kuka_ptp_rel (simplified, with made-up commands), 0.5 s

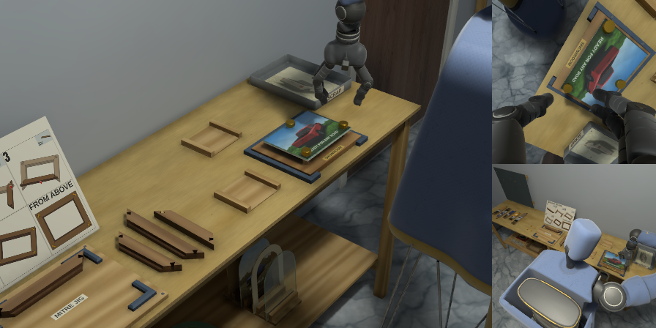R joints 114 50 -115 133 -76 2 140, 573 -261 148, 6 -3 -100, 86 51 3, 68, tips 0 -48 177, 15 42 178, -15 43 178. Torso joints 650. Base. Camera -494 1402 1253, 53 -63 -56, -76 -65 0

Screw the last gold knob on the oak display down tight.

PTP_REL {A1 3.42, A2 -7.05, A3 2.81, A4 4.43, A5 -0.74, A6 -10.08, A7 -28.20}
GRIP(80.2)
SET_thumb({thumb_x 0.0, thumb_y 1.7, thumb_z 0.1})
SET_torso({t1 0.9})
